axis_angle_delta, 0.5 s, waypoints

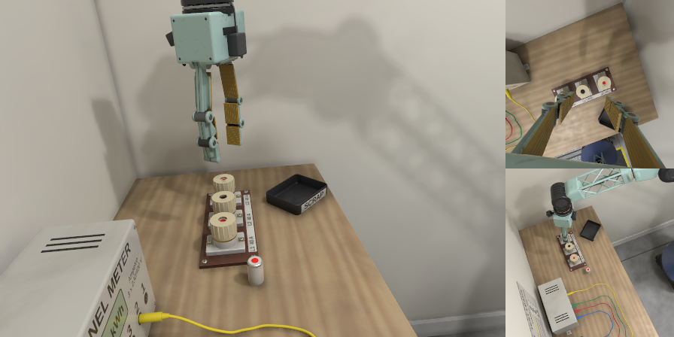R 1013 -257 189, 0 -1 -100, -50 -87 1, 80. Camera 986 364 421, -4 -90 -43, -100 8 -6

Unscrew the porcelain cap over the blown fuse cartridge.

position: 0.0 0.0 -1.9; rotation: 0.42 -0.43 -0.80 1.0
